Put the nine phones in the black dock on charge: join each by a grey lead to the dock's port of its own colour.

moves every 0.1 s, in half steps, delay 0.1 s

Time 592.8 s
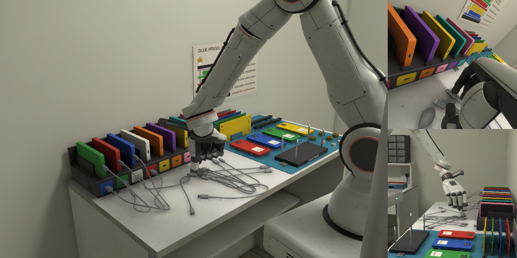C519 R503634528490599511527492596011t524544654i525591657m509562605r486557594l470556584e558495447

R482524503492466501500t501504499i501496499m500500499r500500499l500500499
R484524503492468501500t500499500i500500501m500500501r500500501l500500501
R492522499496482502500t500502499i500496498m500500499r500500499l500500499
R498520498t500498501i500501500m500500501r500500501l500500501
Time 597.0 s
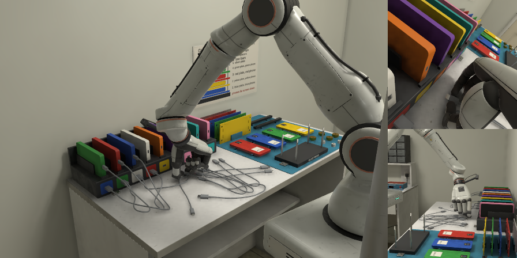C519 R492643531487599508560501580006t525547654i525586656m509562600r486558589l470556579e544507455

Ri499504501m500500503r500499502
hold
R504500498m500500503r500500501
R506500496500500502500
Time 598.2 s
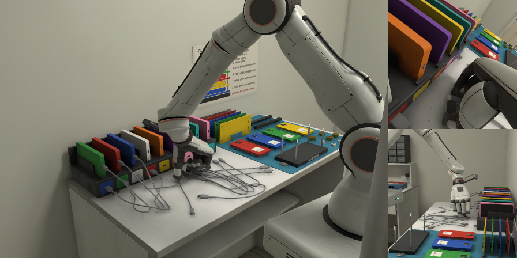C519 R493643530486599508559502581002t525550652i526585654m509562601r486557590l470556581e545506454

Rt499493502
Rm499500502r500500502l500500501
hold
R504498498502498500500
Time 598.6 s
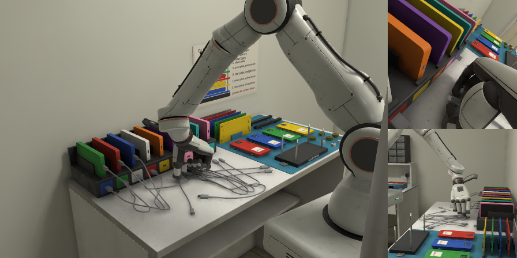C519 R493643531486599508559502581011t524543655i525590657m509562604r486557593l470556584e545505454

R508496499504492496500
R512498495504492496500
R515500491t500501500i500499500
R513500493
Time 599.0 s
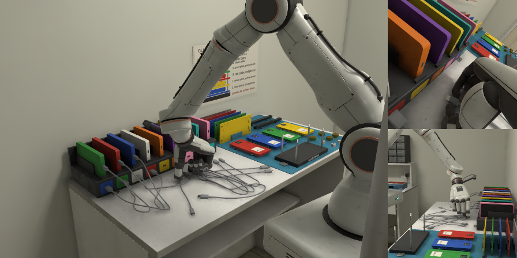C519 R495643530488599510556499583013t524543655i524590657m509562605r486557594l470556584e546505453

R508500497t500501500
hold
hold
hold
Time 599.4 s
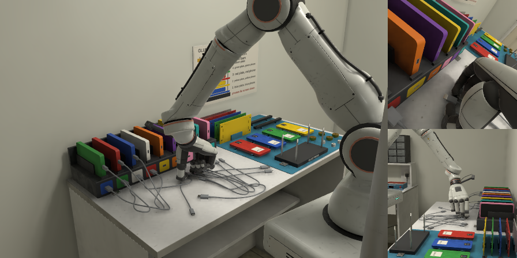C519 R496643529488599510555499583011t525544655i525590657m508562605r486557594l470556584e546504453

Rt500503500i501496499
R502502498500498500500t500504500i501494500
R502504498
Rt500503500i500495500
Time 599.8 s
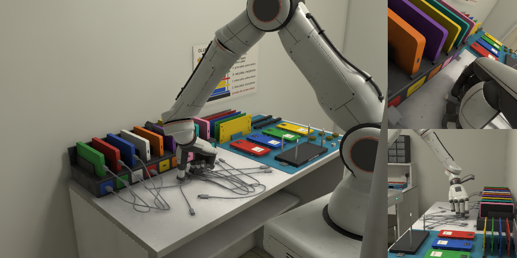C519 R496643529488599510555499584006t525547654i526586657m508562605r486557594l470556584e546504453

R504504500i500495500
Ri500495500
Rt500499500i500498499r500500499
Rt500503499i501496498m500500497r500500497l500500498
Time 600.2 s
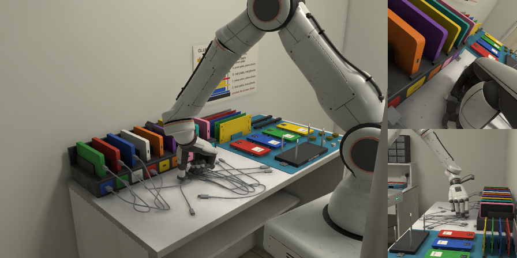C519 R496643529488599510555498584003t525548654i526582657m508562605r486557594l470556584e546504453

Rt500505498i501494497m501500495r500500496l501500496
Rr500500496l501501496
Rt500505499m500500495r500500496l501501496
Rm500500496r500500496l501501497
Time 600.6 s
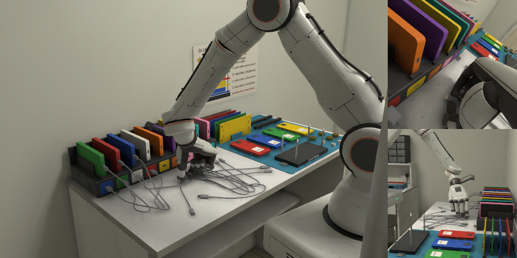C519 R496643529488599510555499584002t525548653i526581656m509562600r486557590l470557580e546504453

Rm500500496r500500496l500501497
R502500498t500507498i501493497m500500496r499501496l500501497
R502496498t501510496i502490495m500500496r499501496l500501497
R502486498502502500500t501511496i502489495m500500496r500501496l500501497
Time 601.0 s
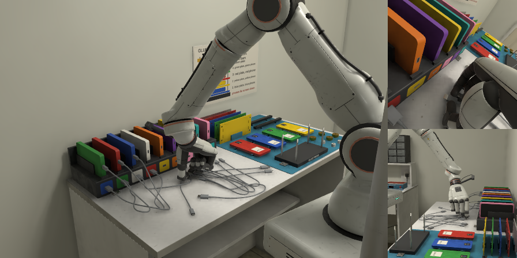C519 R496643529488599510555499584001t525549653i526581656m509562595r486558584l470558576e546504453

R503468492504508502500m500501496r500501497l500501497
R501454482504514504500t501509497i501491496r500502498
R499456464504518506500t501506498i501494497m500501497r499502498l500501498
R496468448504522506500t501507498i501493497m500501498
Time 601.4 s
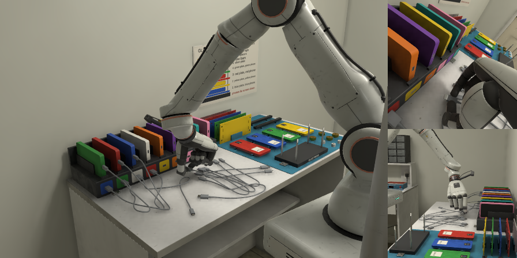C519 R496636527486598513561498579002t524549654i526581656m509563590r486559581l469559573e548502450

R495486443504524506500t501508497i502492496m500501499r499502499
R494502449504524504500t501510496i502490495
R495512465504520504500t501511496i502489495
R497514484502514504500t502511495
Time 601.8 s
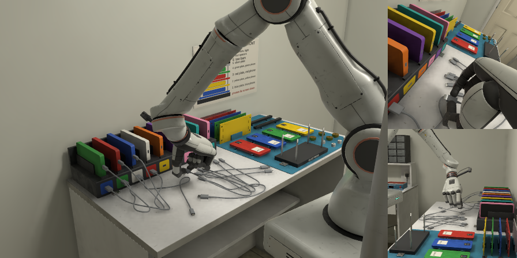C519 R494634516485597519574498567002t524549654i526580656m509564589r485561580l469560572e548500444

R500508496500508502500
Ri502489494
hold
hold
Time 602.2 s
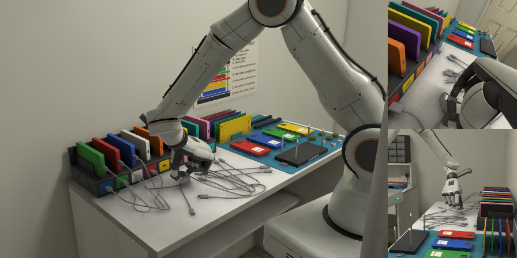C519 R494636515485597521577499563002t524549654i526580656m509564589r485561580l469560572e545501444

R489500515
R473502532498500502500
R465504541494502504500
R464504543494502504500
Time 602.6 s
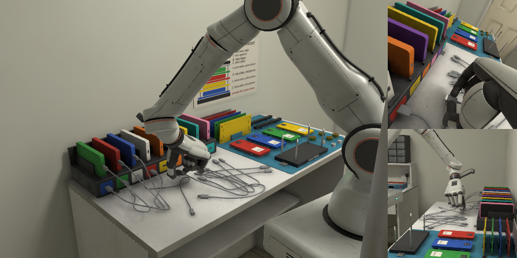C519 R490636519484597519577500563002t524549654i526580656m509564589r485561580l469560572e543503446

R469504540496502504500
R473504532
R482502523500500502500
R489500513
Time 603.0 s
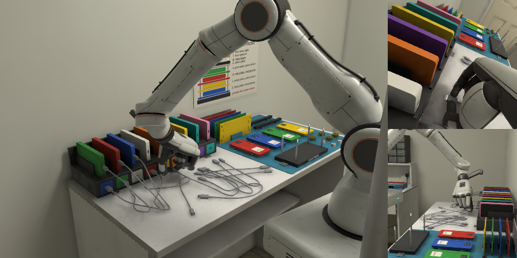C519 R483638527483597516578503562002t524549654i526580656m509564589r485561580l469560572e539509452

R496500506500500502500
hold
hold
hold
R498496504
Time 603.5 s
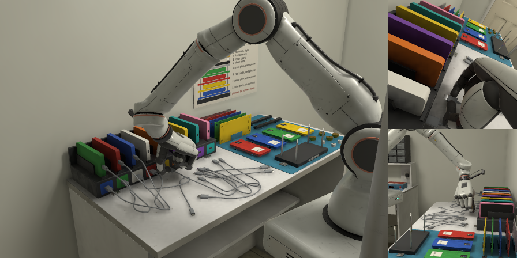C519 R481638529482597516578504562002t524549654i526580656m509564589r485561580l469560572e538510453

R493496509
R493498513
R493498513498500498500
R495496510
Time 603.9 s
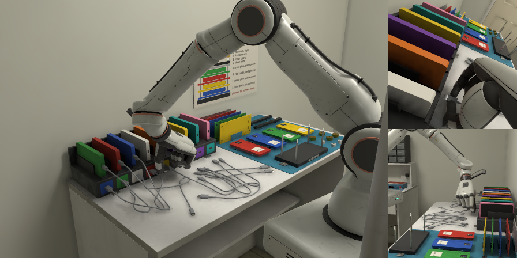C519 R480638530482597516578504562002t524549654i526580656m509564589r485561580l469560572e538511454

R496496506
R496498506t501508497i501493496
R498500506t501505499i501495498r500501499
R500500504t501505498
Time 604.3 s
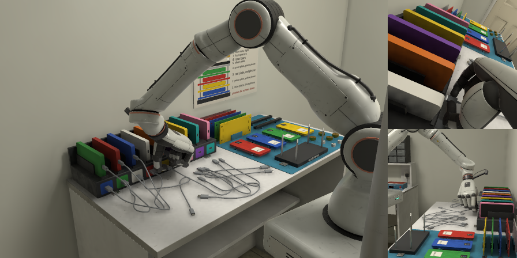C519 R478638532483597515578504562002t524549654i526580656m509564589r485561580l469560572e537513455

Rt501507498i501493497
Rt502508497i502492496
Rt502509496i502491495
Rt503511495i502489494
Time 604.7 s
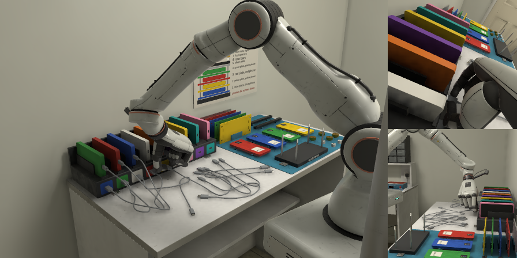C519 R478638532483597515578504562002t523549654i526581657m509564589r485562579l469560572e537513455

R498500504
R495498508
R495498508500500502500
hold
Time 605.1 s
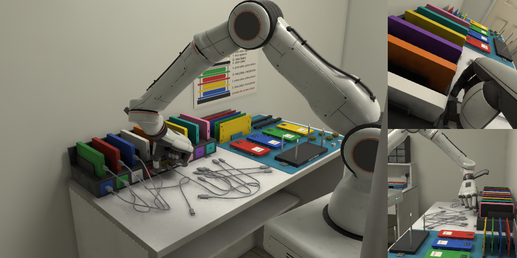C519 R478638533483597515578504562002t523549654i526580656m509564589r485562579l469560572e536514455

R498498504500500500500
hold
hold
Rt504514494i503486493m500500501r500499501l501499501
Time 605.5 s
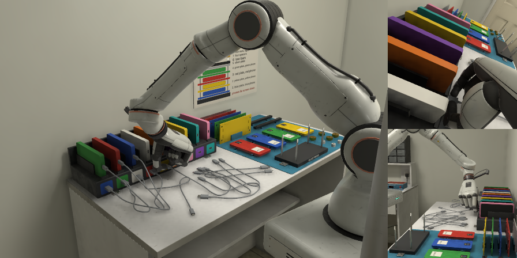C519 R478638533483597515578504562002t523549653i526581656m509564589r485562579l469560572e536514455

R496500506t505523489i505479487m500500502
R493500507500498500500t506527486i506475484m500500501
R491498509t506527486i506474484
R491498511500500500500m500500499r500501499
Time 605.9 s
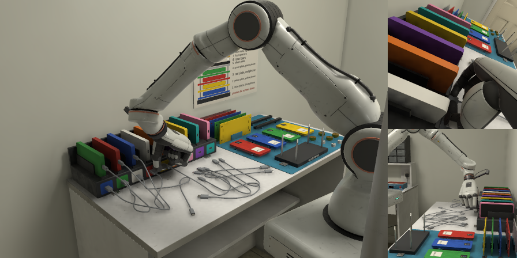C519 R477638534483597515578504562000t522551653i526580656m509564590r486561580l469559573e536514455

R489498511
R489500509
R487500513
R487500513500500500500
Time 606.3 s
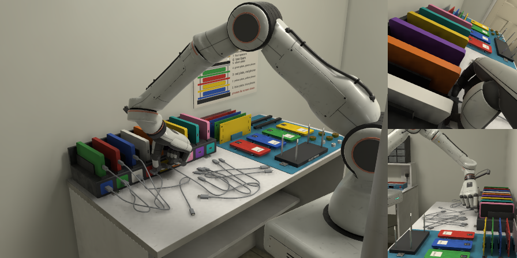C519 R477638534483597515579505562000t521551653i526580656m509564589r486561580l469559573e536515456

hold
R489500511
hold
hold
R496498504t504514494i503486493
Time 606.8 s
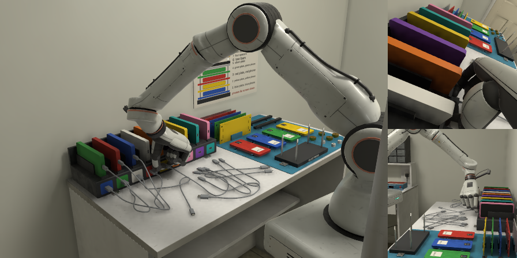C519 R476638535482597515579505561000t520551653i526580656m509564589r486561580l469559573e536515456

R502498496t501500500i500499500
R502500496t500499500i500501500
R502500496t499498500
Rt500498499i500501499
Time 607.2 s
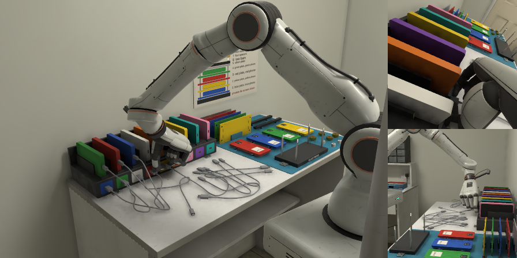C519 R477638534482597515579505562003t520549653i526582656m509564589r486561580l469559573e536514456

R504498496t500498499i500502499
R506496494t502495501i499506500m500499506r500497504l500499502
R509492493t504494501i499507500m500499508r500496505l501497508
R513480487t504496502i499504501m500500508r500498509l500499506
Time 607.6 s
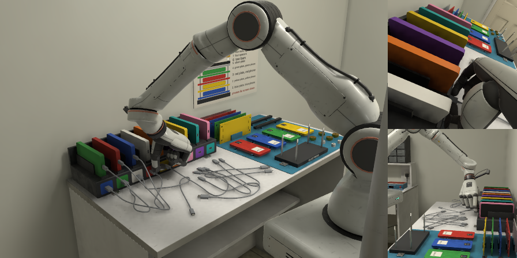C519 R477637533483597515579505562009t521545653i525587656m509563593r486559582l469558574e536514455

R519470484500498500500t502500501m499500508r500499507l500499503
R517472485500486498500m499499507r500500506l500500502
R513482489500472496500m500498505l501500502
R513486487502462496500m500500503r500500503l501500502
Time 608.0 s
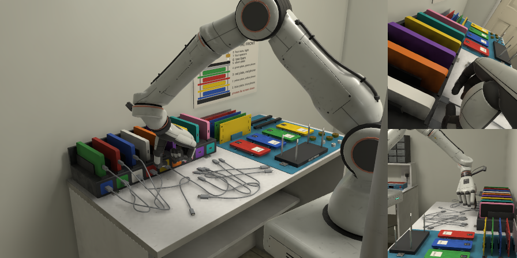C519 R480632530482597514574504567011t524544655i525590657m509562603r486557591l469556580e540509453

R516486481502456496500m500500502l501500502
R516488477500454496500l500500502
R516490475500454494500r500500501l500500502
R516490473500454496500
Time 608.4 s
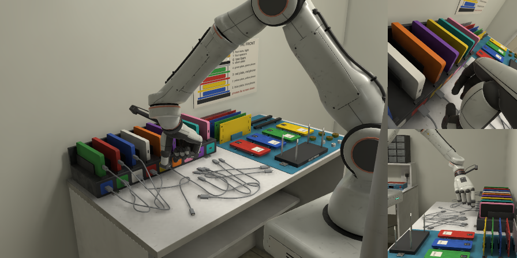C519 R483630526482598509548501588011t524544655i525590657m509561605r486557593l469557583e548501448

R514490471498454496500l501499501
R515492469498454496500l501499501
R513494467498454496500
R515494463498454496500
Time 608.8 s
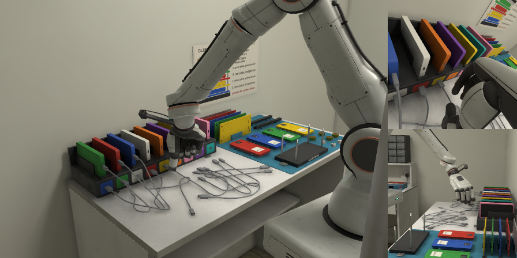C519 R485629519484599502514500599011t524544655i525590657m509561605r486557594l470556584e556495444

R515494463498454498500
R513496461498452498500
R513496461496452498500
R513498461496454500500
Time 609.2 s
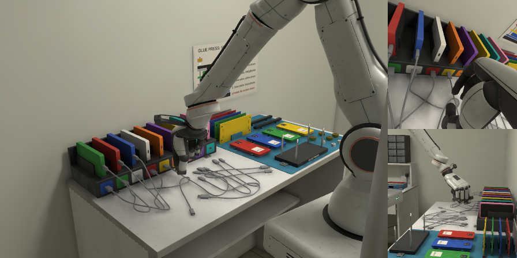C519 R488628511488599496478501598011t524544655i525590657m509561605r486557594l470556584e564490441

R511500459496454500500
R512502457496454500500
R511502459496454502500
R511504465496460504500
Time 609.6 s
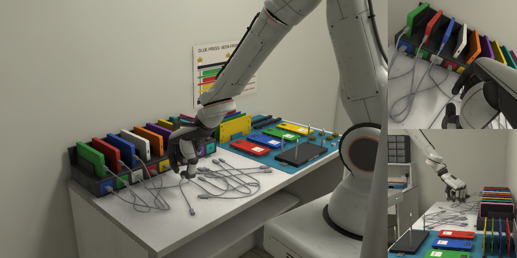C519 R490629501491599491446503584011t524544655i525590657m509561605r486557594l470556584e571488439

R509502469496464504500
R508504471496466502500
R509506467498462502500
R509506465498458502500
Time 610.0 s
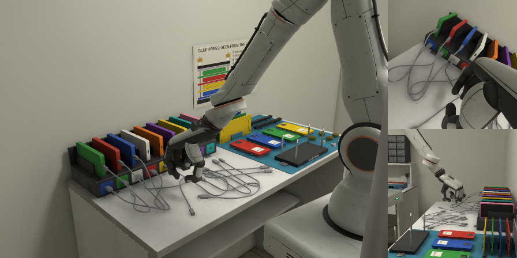C519 R492629494494599487424504565011t524544655i525590657m509561605r486557594l470556584e574487439

R509506467500454504500
R506504470500454504500
R504502472500454504500
R504502476502452504500
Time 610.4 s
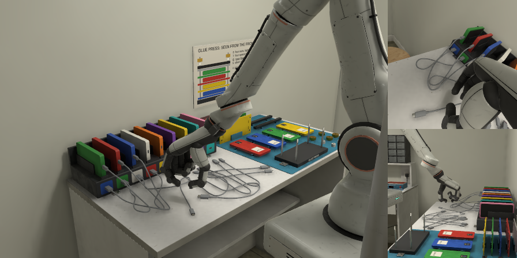C519 R493631487496599486407502536011t524544655i525590657m509561605r486557594l470555584e574488441

R502504480502452504500
R501506484502454504500
R503510488502454504500
R503514490502456504500
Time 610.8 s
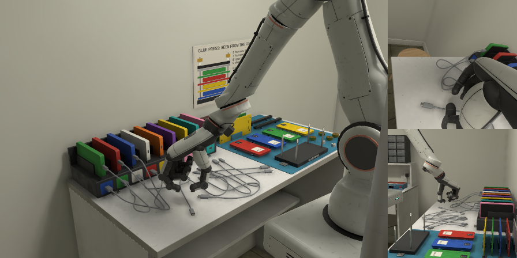C519 R494632482499599488400499500011t524544655i525590657m509561605r486557594l470555584e572489445

R502514494502464502500
R502510498502474502500
R502504500500486502500
hold
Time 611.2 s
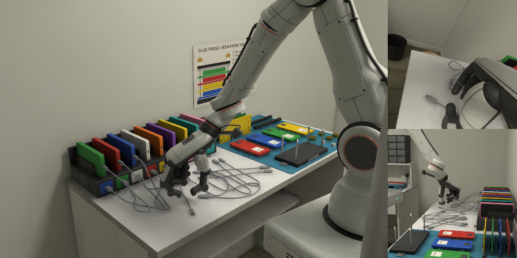C519 R494635481500599490403497476011t524544655i525590657m509561605r486557594l470555584e568492451

R500498498500500500500
R500498498
R502500496
R509508485500502500500
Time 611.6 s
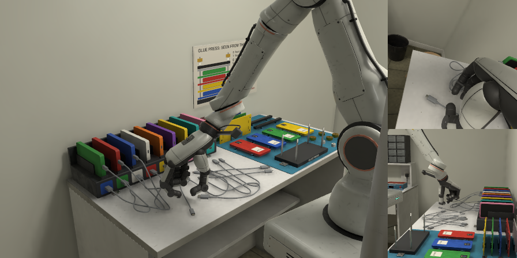C519 R494635481500599490403497475011t524544655i525590657m509561605r486557594l470555584e567493451

R517516469500506502500
R519520461500506502500
R519520465500506500500
R512520481
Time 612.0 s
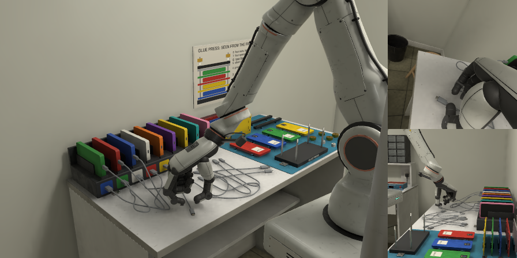C519 R497638475499599489402497478011t524544655i525590657m509561605r486557594l470555584e568492450

R504520494
R502518500
R502514500
R502508498
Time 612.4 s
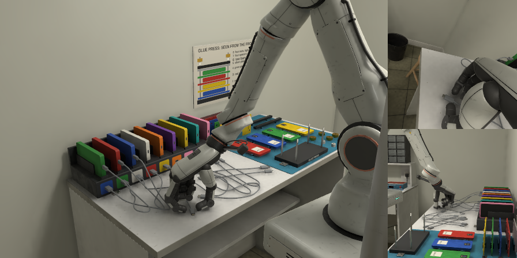C519 R498643473499599489402497479011t524544655i525590657m509561605r486557594l470555584e566493451

R500506498
Rt501500501i500499500
hold
Rt500501500i500498499r500500499
Rt501504499i501496498m500501497r500500496l500501497
Rt501506499i501494498m500500495l501500496
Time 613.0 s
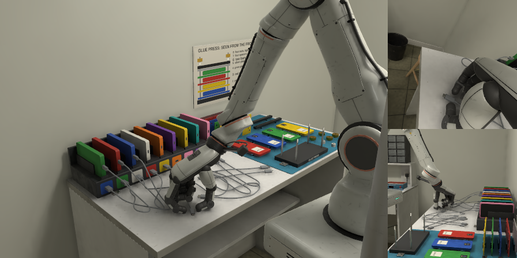C519 R498643474499599490402497479009t524544654i525589656m509561605r486557593l470556584e566493452

R502504498500498502500t501505499r500500496l501501496
Ri500497499m500500495r500500496l501501496
R502498500500500500500t500502500i500497500m500500496r500500496
Rt500502501m500500496r500501496l500501497
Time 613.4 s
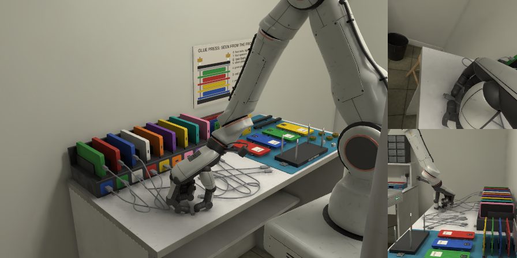C519 R498644474499599490402497479001t525550652i526583654m509562598r486557588l470557578e566494452

Rt500503500i500497500m500500496r500501496l500501497
Rt500504500i500497500m500500496r500501496l500501497
Ri500497499m500500496r499501496l500501497
Rt500504499i500497499m500501497l500501497
